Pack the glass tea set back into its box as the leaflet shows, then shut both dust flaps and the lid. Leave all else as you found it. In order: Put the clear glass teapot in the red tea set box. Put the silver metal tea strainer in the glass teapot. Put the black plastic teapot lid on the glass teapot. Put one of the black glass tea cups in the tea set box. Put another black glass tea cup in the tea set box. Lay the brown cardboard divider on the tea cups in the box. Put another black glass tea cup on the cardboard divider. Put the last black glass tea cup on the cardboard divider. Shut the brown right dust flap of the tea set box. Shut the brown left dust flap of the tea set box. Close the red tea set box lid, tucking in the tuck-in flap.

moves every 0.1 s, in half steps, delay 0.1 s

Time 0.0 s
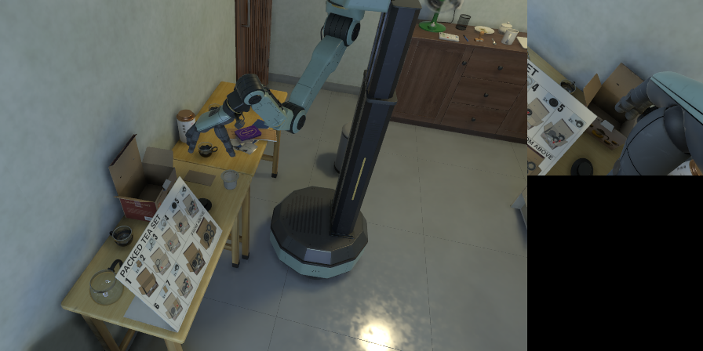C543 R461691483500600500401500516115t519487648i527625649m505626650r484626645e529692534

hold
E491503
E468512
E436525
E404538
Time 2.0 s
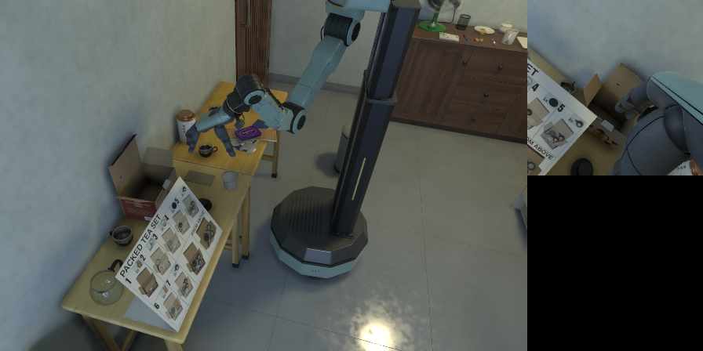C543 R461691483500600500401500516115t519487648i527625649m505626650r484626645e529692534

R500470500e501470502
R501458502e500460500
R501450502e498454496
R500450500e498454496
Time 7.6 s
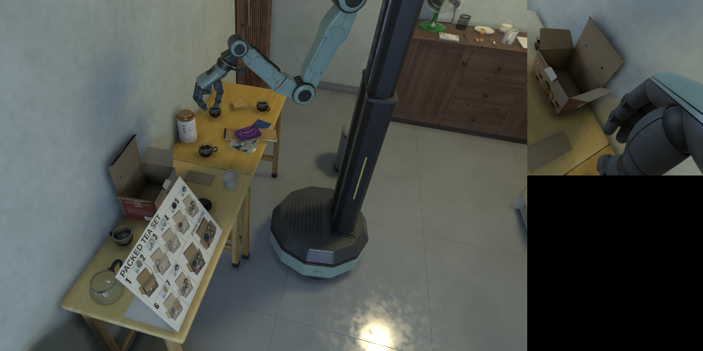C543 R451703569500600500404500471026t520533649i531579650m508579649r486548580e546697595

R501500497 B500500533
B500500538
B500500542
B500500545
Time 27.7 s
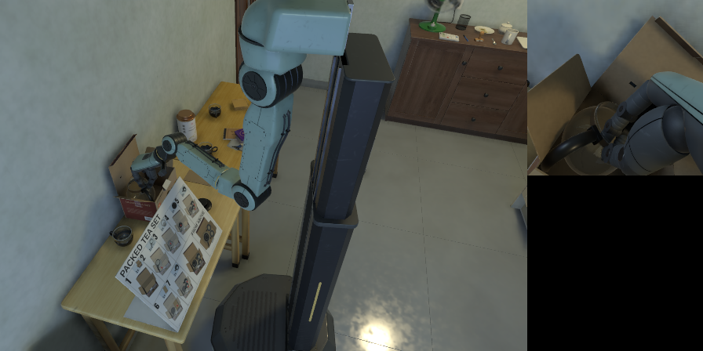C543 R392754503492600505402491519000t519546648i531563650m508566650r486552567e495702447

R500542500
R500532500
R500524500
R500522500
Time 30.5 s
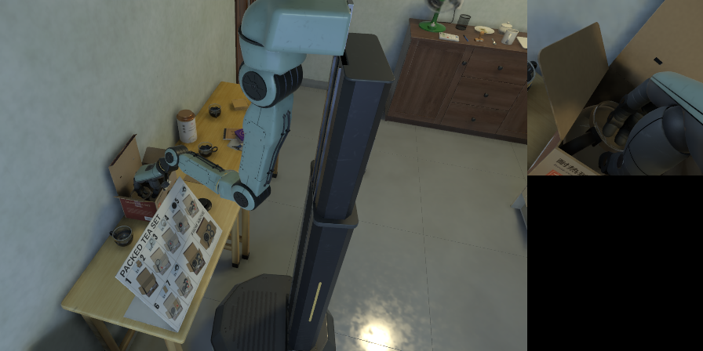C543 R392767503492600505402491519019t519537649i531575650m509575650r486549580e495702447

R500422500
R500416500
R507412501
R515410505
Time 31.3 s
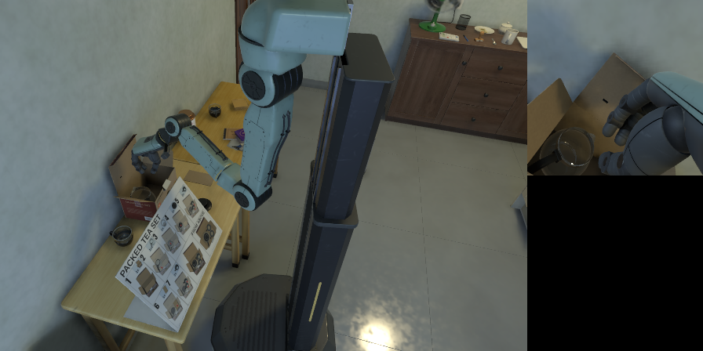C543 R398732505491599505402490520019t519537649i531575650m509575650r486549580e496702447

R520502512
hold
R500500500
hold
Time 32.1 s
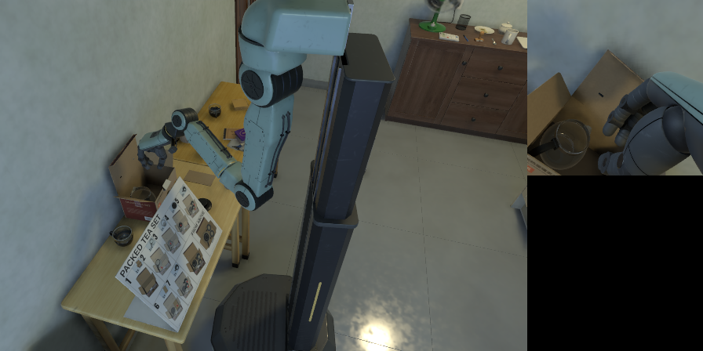C543 R402730507492600505402491517023t519534650i531580652m508572647r486549580e497702447

Rt501460497i490539496m500486453
Rt501471496i492526495m501497463
Rt500484497i495512497m501501481
Rm501500492
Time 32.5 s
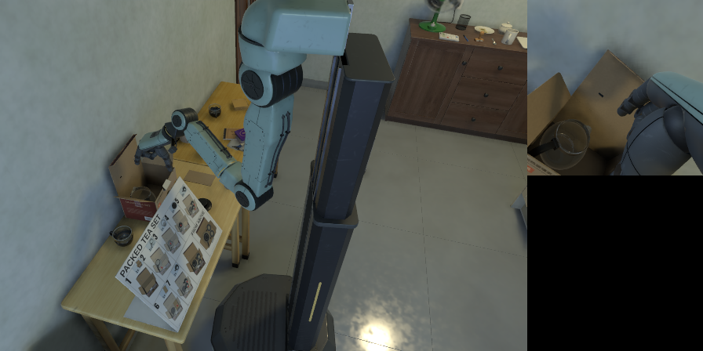C543 R402730507492600505402491517078t520491648i521624649m507553595r486549580e497702447

Ri499500500
R503502501500498500500t500506501i500499500
R522510511502494499500t500510501i500496501
R546518523503490497500t500508501i500492501
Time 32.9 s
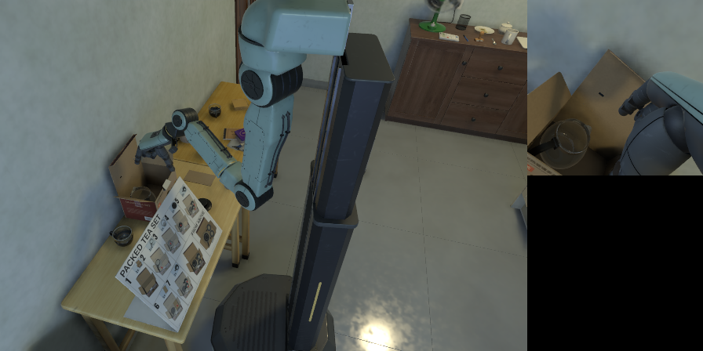C543 R403730507492600506402491516078t519491648i520623649m508553590r486549580e497702447

R568528531505486496500t500505500i500492501
R581536537507484497500t500504500
R588540542509482496500
R591540544509480494500t500509501i500492501m500500497r500500498
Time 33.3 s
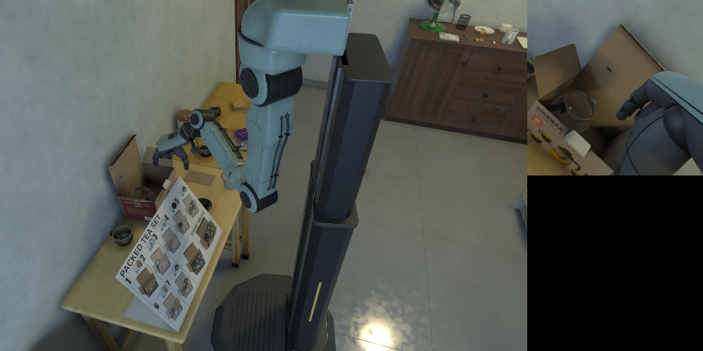C543 R419737515493599510400493504065t520499649i520614650m508553590r486549580e500702445

R592542543509480494500t500501500i499500500m499500500r501500500
R593542545509480496500t500499500i500500499m500500501r500500501
R593540545509480496500r500500501
R593540545509480494500t500498500
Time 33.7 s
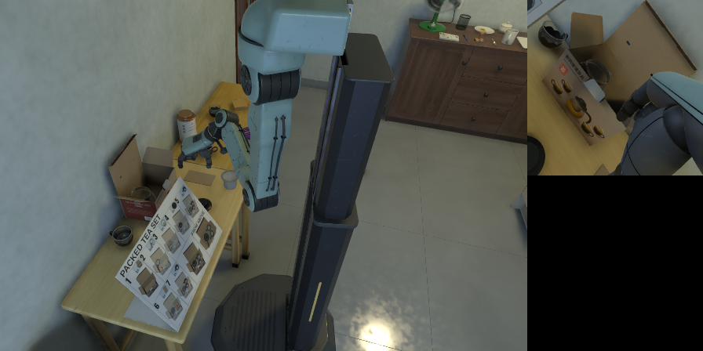C543 R440746525493599516401495488062t519501649i519612650m508553590r487549580e502702445

R592542543509480494500i500501500
R592540543509480496500
R583536540509482496500
R572530534507486495500
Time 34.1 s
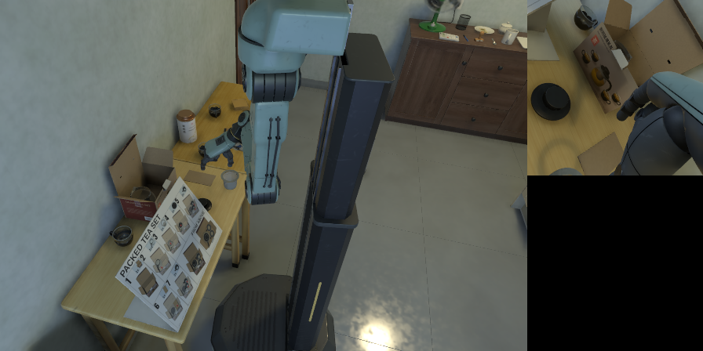C543 R460755535491597521404497472064t519500649i520613650m508553590r487549580e503702450

R553522526505490496500
R535516518505492496500
R518508508503496497500
hold
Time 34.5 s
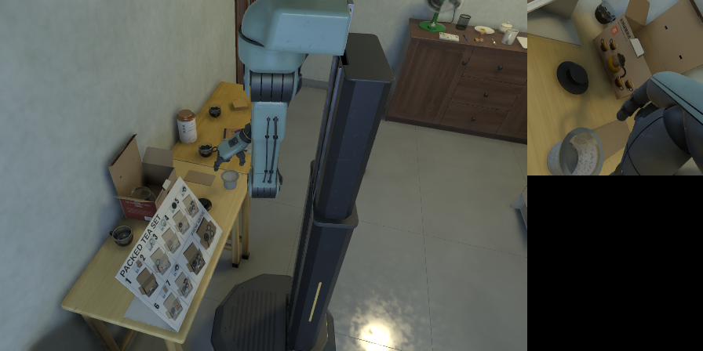C543 R470760541490597524406499465064t519500649i520613650m508553590r487549580e504701456

R500500500
hold
R500504500
R500520500
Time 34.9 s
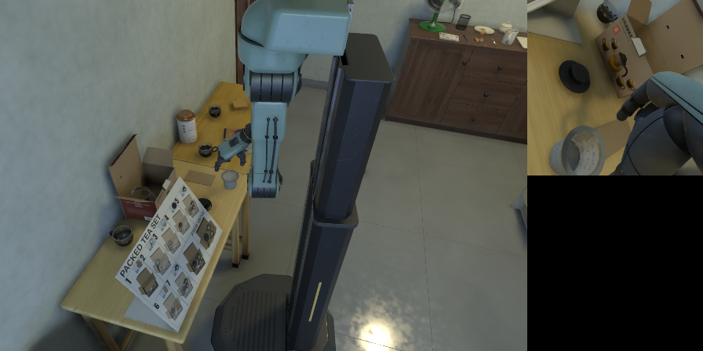C543 R471760541491597524406500465064t519500649i520613650m508553590r487549580e504701456

R500538500
R500546500
R500546500
R500538500
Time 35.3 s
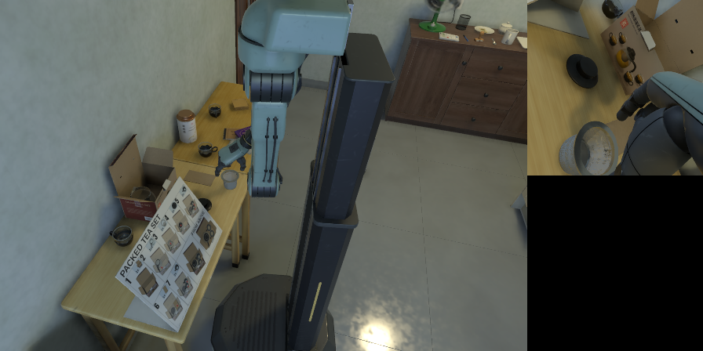C543 R471769540491597524406500465064t519500649i520613650m508553590r487549580e504701457

R500528500
R500514500
hold
hold
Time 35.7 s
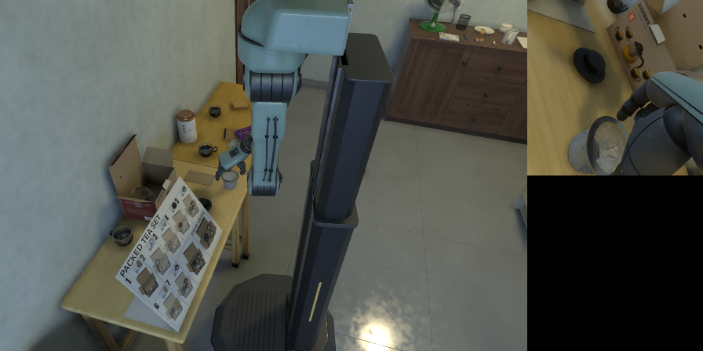C543 R471774541491597524406500465064t519500649i520613650m508553590r487549580e504701458

Rt500502500i500495500
Rt500504500i500494500
Ri500494500
Rt500503500i500494500
Rt500503500i500494500
Rt500503500i500494500
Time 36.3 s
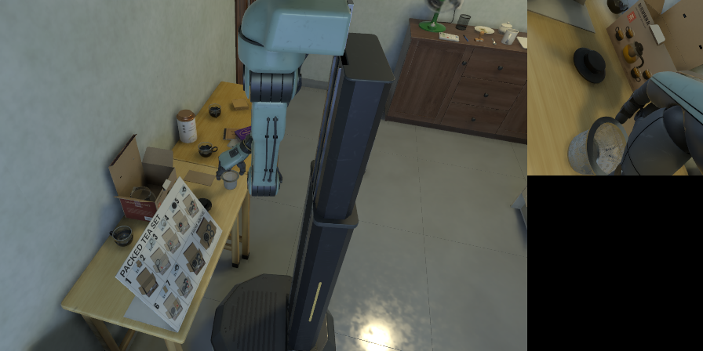C543 R471774541491597524406500465056t520504649i520605650m508553590r487549580e504701458

Rt500501500i500497500m500500499
Rt500505500i500495500m500500496r500500497
Rr500500496
Rt500506500i500494500m500500496
Rm500500496r500500497
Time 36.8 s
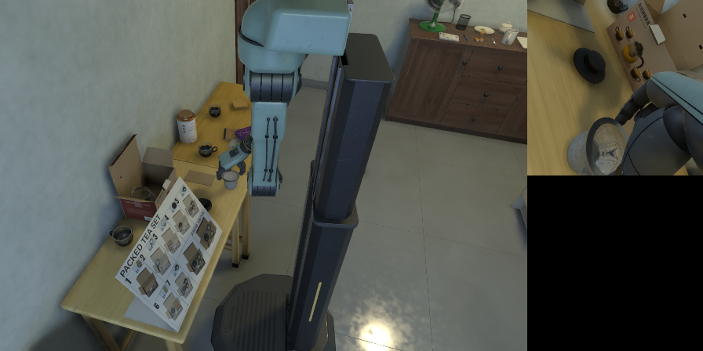C543 R471774541491597524406500465055t520504649i519603650m508553587r487549577e504701458

Rm500500496r500500497
Rm500500496r500500497
R500486500
R500460500r500501498
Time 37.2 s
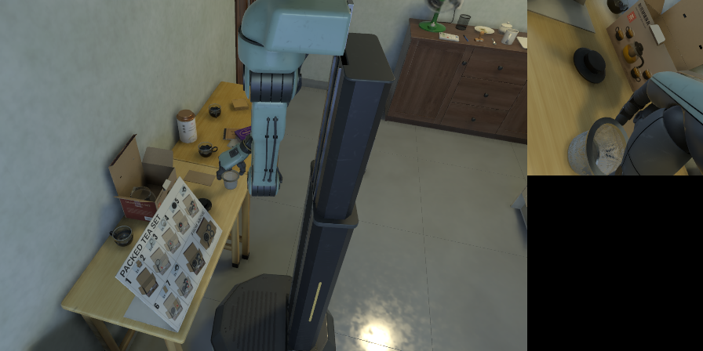C543 R471774541491597524406500465054t520504649i519603650m508553582r487549573e504701458

R486444491
R459442478
R435444468498498501500
R422446460
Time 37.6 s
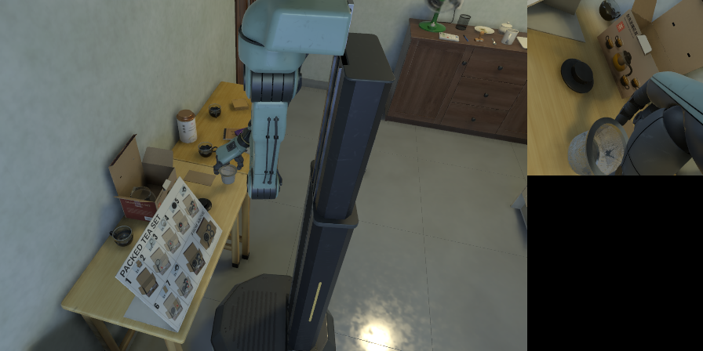C543 R467763538491596525406500465054t520504649i519603650m508553580r487550571e504701454

R414448457
R414446457501498502500
R414444457501496502500
R416446456499496503500
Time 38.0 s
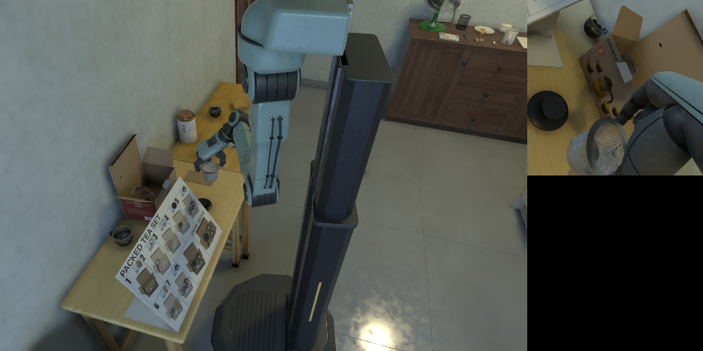C543 R448751529491597525407501464054t520504649i519603650m508553580r487550571e502702448

R416446456
R414448457499498503500
R410452458
R406458458499498503500
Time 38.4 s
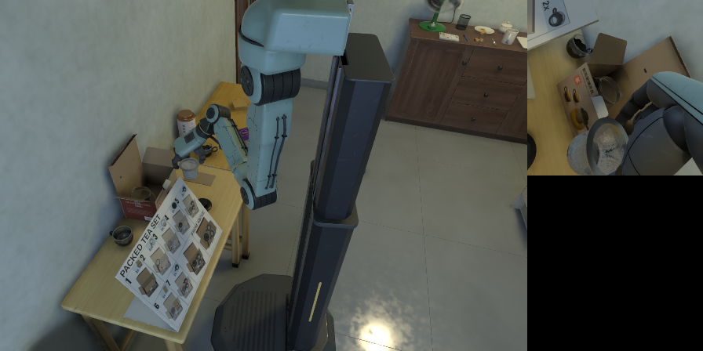C543 R429739519491597524407501462054t520504649i519603650m508553580r487550571e500702447

R403468457499496503500
R401480457t499506500
R408498459499498503500
R421516463
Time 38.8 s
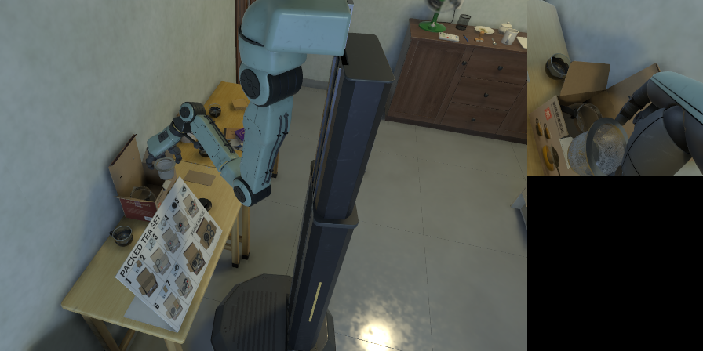C543 R408731509490597524408501461054t519504649i519603650m508553580r487550571e494701451

R441526470499498503500
R461526479
R480520488499498503500
hold
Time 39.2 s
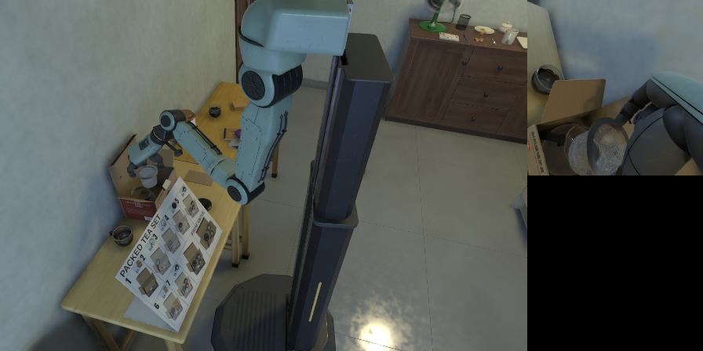C543 R394736502490597524408500460054t519504648i519603650m508553580r487550571e490701452

R498502501
hold
R500500500
R492510501499498503500
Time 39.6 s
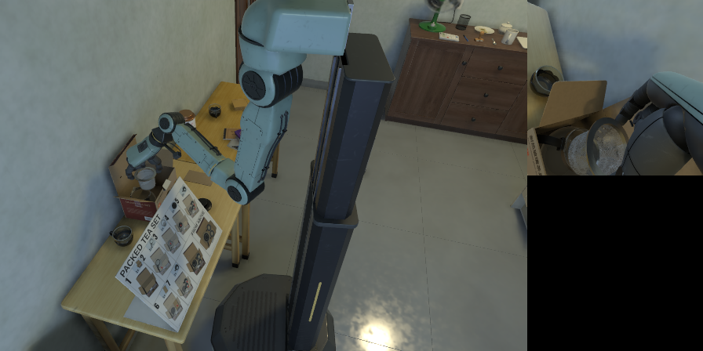C543 R393737501489597523409499459054t519504648i519603650m508553580r487550571e490701452

R474528506495496504500
R465542510494496502500
R463548510
R470550506
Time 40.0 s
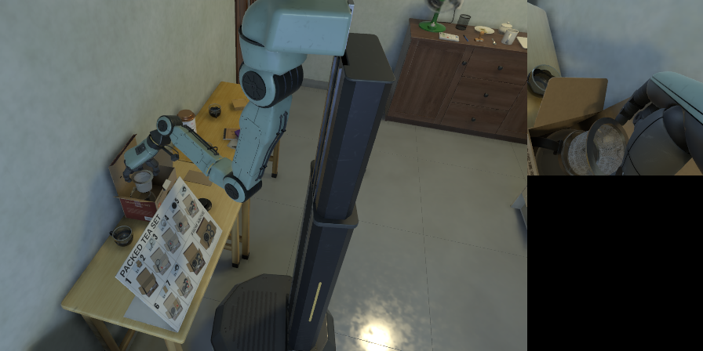C543 R389743502487597520410497457054t519504648i519603650m508553580r487550571e487700454

R482546503
R492542501
R494540500
R496536501
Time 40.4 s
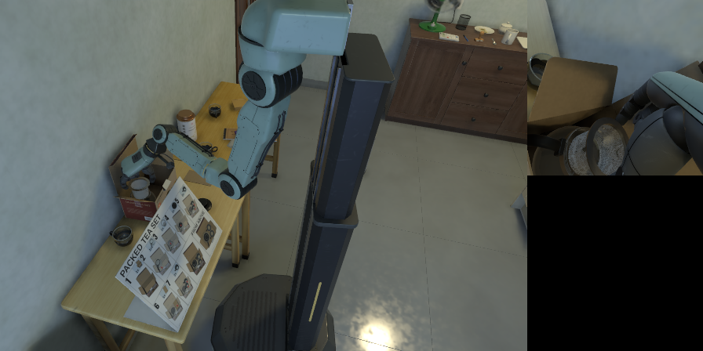C543 R384753503487597520410497457054t519504648i519603650m508553580r487550571e484699456

R498528501
R500524500
R500522500
R500520500
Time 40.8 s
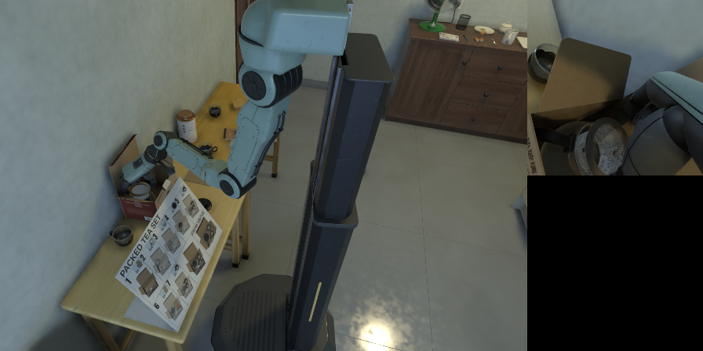C543 R383760504487597520410496457054t519504648i519603650m508553580r487550571e483699456

R500522500
R500516500
R500508500
hold
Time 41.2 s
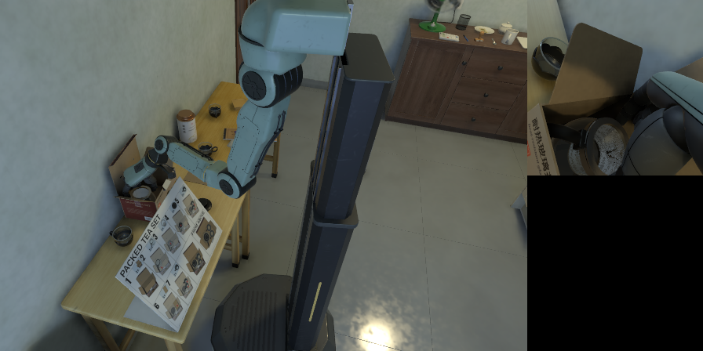C543 R383765504487597520410496457054t519504648i519603650m508553580r487550571e483699457

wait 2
Rt500503500i500497500
Rt501500500i500499500
Rt500499500i500501500
Ri500501500
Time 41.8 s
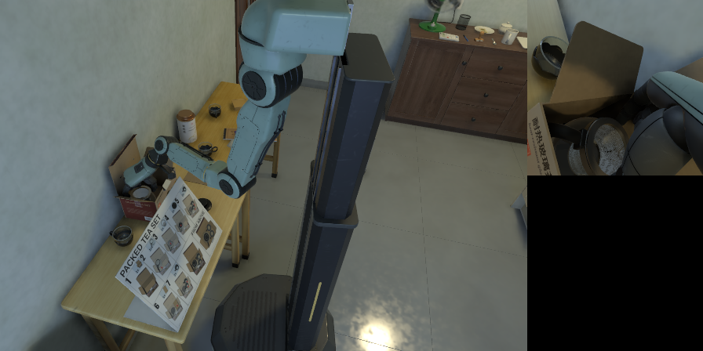C543 R383765504487597520410496457055t519504648i519604649m508553580r487550571e483699457

Rt500499500i500501500
Rt500499500i500501500
Rt500496500i500504500
Rt500497500
Rt501500500i500504500m500500504r500499504
Rt501502500m500500507r500499506
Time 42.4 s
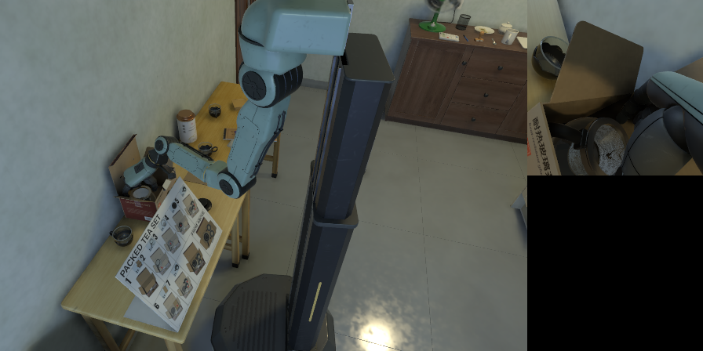C543 R383765504486597520410496457061t518500648i519608650m508553580r487550571e483699457

Rt501503500m500500507r500499506
Rr500500504
Ri501500500m500500502
hold
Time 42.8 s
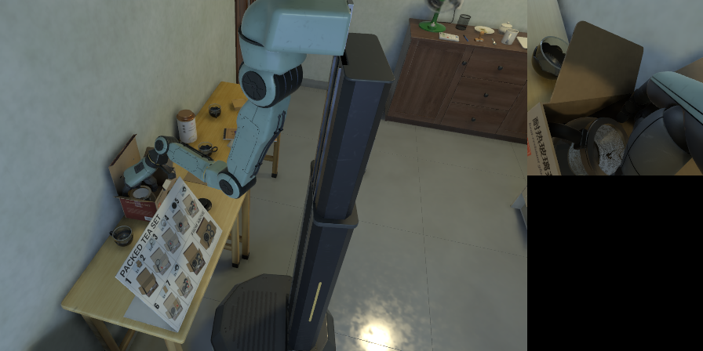C543 R383765504486597520410496457059t520503648i519610650m508553588r487548579e483699457

Rm500500501r500500501
R504484499
R507460497
R512438497
R514426497
